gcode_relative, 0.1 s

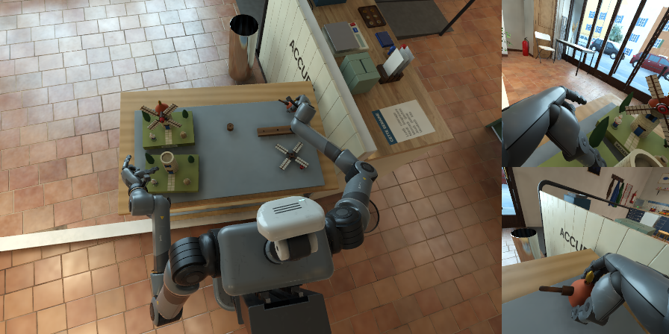R 728 -298 53, 32 28 -91, 65 -76 0, 50, tips 17 12 124, 26 79 125, 6 79 125, -14 42 56. L 467 412 135, 71 -36 -61, -44 -90 0, 71, tips 16 13 122, 29 -105 123, 6 -44 75, -13 -41 66. Base. Camera 32 136 1184, 33 -14 -93, -15 -98 10

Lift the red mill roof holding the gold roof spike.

T1 G91 G1 X-1.8 Y2.3 Z1.5 A0.3 B-0.3 C0.5 S35.6
T2 G91 G1 X0.2 Y2.6 Z2.8 A0.4 B0.4 C-0.5 S62.1
T2 M100 (thumb) -0.1 -11.1 2.0
T2 M100 (index) -0.9 9.2 2.1
